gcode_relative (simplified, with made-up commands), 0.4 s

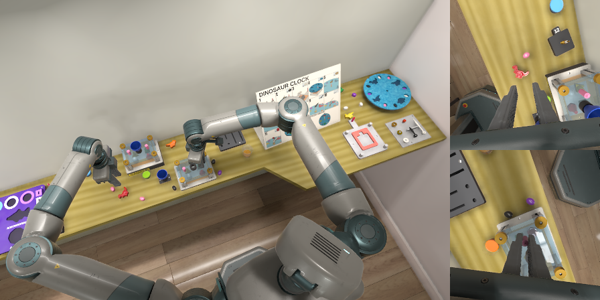R 592 56 935, 1 0 -100, -83 56 -1, 11. L 638 392 990, 0 0 -100, 97 -24 0, 31. Base. Camera 61 143 2041, 44 -16 -88, -40 -92 -3

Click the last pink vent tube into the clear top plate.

T1 G91 G1 X1.0 Y0.1 Z15.9 A0.0 B0.0 C0.0 S0.3
T2 G91 G1 X0.8 Y0.1 Z-0.6
